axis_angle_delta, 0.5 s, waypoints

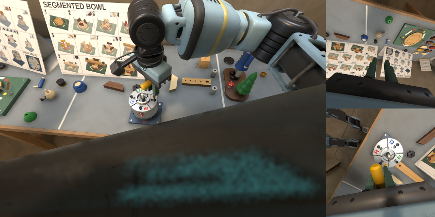R 392 -60 173, -1 -1 -100, 87 49 -1, 18. L 467 380 315, 58 -1 -82, 30 94 19, 21. Base. Head -15 60. Camera 108 -17 542, 48 -13 -87, -26 -97 0

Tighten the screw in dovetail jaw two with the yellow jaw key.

right position: 0.0 0.0 0.0; rotation: -0.01 0.00 -1.00 7.4; gripper: 0.0
left position: 0.0 0.0 0.0
base: 0.0 0.0 0.0
